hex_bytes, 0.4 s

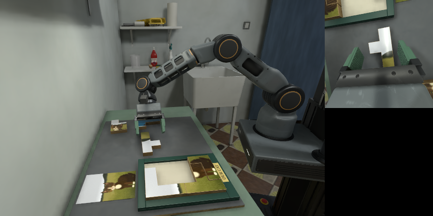R -49 346 590, 11 75 -65, -99 0 -16, 87. Camera 417, 0 39 92, 100 1 0

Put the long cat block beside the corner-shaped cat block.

7CD8039298017F57DA122
